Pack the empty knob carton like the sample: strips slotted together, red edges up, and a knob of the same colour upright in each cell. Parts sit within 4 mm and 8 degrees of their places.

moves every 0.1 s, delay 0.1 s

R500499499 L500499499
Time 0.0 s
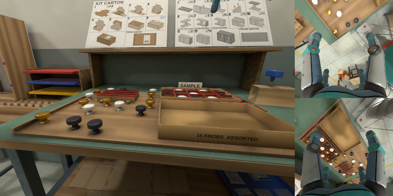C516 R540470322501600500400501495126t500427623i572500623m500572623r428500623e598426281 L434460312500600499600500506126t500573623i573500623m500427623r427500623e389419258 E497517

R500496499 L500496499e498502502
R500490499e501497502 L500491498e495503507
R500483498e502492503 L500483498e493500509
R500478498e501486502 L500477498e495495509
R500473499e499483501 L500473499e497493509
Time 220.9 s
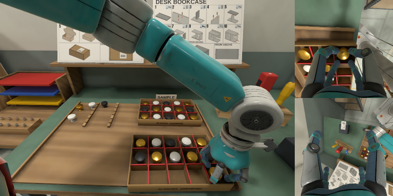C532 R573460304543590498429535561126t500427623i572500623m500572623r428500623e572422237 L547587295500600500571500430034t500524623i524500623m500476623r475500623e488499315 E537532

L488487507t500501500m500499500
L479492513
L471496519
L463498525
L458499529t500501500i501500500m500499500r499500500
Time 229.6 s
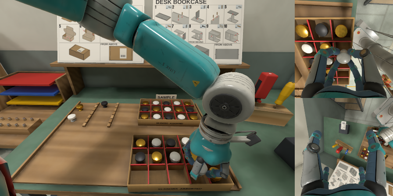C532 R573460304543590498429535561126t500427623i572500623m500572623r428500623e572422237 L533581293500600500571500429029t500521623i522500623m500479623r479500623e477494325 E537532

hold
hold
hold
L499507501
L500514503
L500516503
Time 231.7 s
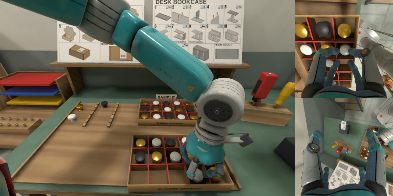C532 R573460304543590498429535561126t500427623i572500623m500572623r428500623e572422237 L531584296500600500571500429034t500524623i523500623m500476623r477500623e476496326 E537532

L470498528m500499500r499500500
L465499532t500501500i501500500r499500500
L463499535
L463499536e464487513
L463499535e464485511
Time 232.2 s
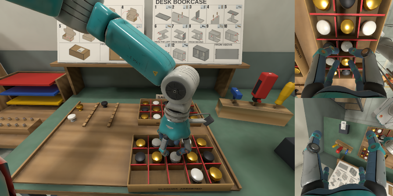C532 R573460304543590498429535561126t500427623i572500623m500572623r428500623e572422237 L515583311500600500571500429036t500525623i525500623m500475623r476500623e458491334 E537532

L463499535500501500500t500501500i501500500m500499500r499500500
L463499535
L463499535r498500500
L462499535m500499500
L463499535i501500500m500499500
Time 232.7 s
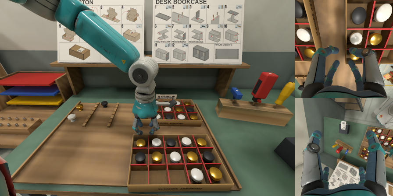C532 R573460304543590498429535561126t500427623i572500623m500572623r428500623e572422237 L495583331500600500570499429038t500526623i526500623m500474623r475500623e439485339 E537532

L463499536
L463499535t500501500m500499500
L462498535
L463498535501500500500t500501500i501500500m500499500r499500500e481493497
L463499535
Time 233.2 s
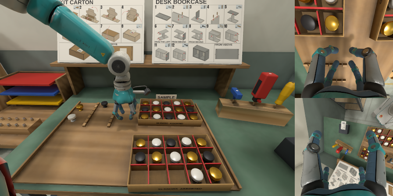C532 R573460304543590498429535561126t500427623i572500623m500572623r428500623e572422237 L475583350500600499570499429040t500527623i527500623m500473623r473500623e423481338 E537532

L463499536t500501500i501500500m500499500
L462499536
L463499535i501500500m500499500r499500500
L464499533
L467499531
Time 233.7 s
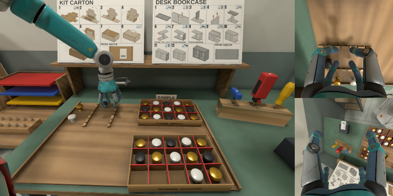C532 R572460303543590498428535560126t500427623i572500623m500572623r428500623e572421236 L454583369500600500571500429042t500528623i528500623m500472623r472500623e414480334 E537532

L472501526
L479502519
L487504511
L493505505
L498504502
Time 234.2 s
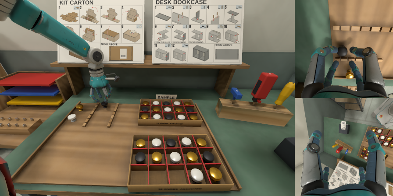C532 R572459303543590498428535560126t500427623i572500623m500572623r428500623e572421236 L440584381500600500571499429043t500528623i528500623m500472623r472500623e413484333 E537532

L500502500
L500500499
hold
hold
hold
L498506500t500499500m500501500
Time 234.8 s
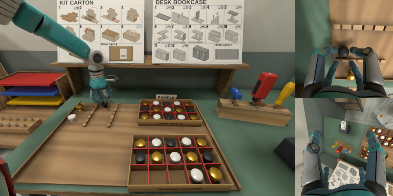C532 R572459303543590498428535560126t500427623i572500623m500572623r428500623e572421236 L440585382500600500571500429043t500528623i528500623m500472623r472500623e413486333 E537532

L497513501t500495499i495500499m500506498r505500499
L498514500t500498500i498500500m500502500r502500500
L499511499t500496499i495500499m500505499r505500499
L500506499t500501501i500500501m500499501r500500501
Lt500501500
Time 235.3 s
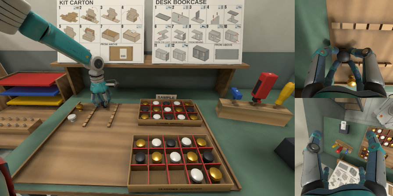C532 R572460303543590498428535560126t500427623i572500623m500572623r428500623e572421236 L439592382500600500571500429035t500524623i525500623m500476623r475500622e416491332 E537532

hold
Lt500495500i496500500m500504500r504500500
Lt500495500i494500500m500505500r506500500
Lt500495500m500506500
Lt500499500i499500500m500501500r506500500
Lt500497499i496500499m500503499r503500499
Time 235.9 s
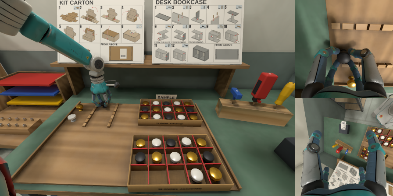C532 R572459303543590498428535560126t500427623i572500623m500572623r428500623e572421236 L439592382500600500571500429031t500522624i523500624m500477624r479500624e416491332 E537532

Lt500494497i491500496m500508496r507500496
Lt500494498i491500497m500508497r506500497
Lt500495498i492500497
hold
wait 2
L499490500
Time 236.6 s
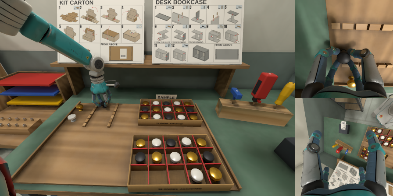C532 R572459303543590498428535560126t500427623i572500623m500572623r428500623e572421236 L439592382500600500571500429030t500521623i522500624m500478623r479500623e416492332 E537532

L500481500
L500477499
L501478497
L504481494t500494498i491500497m500508497r507500498
L509486489i490500496m501509497r508500497
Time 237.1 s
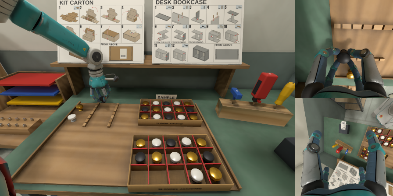C532 R572459303543590498428535560126t500427623i572500623m500572623r428500623e572421236 L440583382500600500571500429030t500521623i522500624m500478623r479500623e412485333 E537532

L515491483
L519494478e501488502
L525497471
L530497465
L533498461
